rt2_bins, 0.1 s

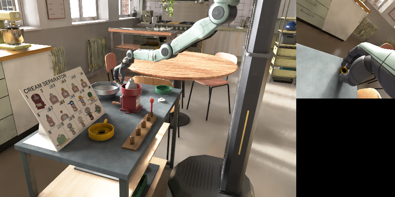R 807 -290 21, 0 0 -100, 93 -37 0, 23, tips 20 34 149, 31 76 149, 8 78 150, -14 48 76. Base. Camera 64 1337 599, 27 -88 -38, -95 -30 3

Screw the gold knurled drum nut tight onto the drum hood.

0 128 128 136 128 128 128 236 128 129 128 128 128 128 128 127 128 128 128 128 128 128 128
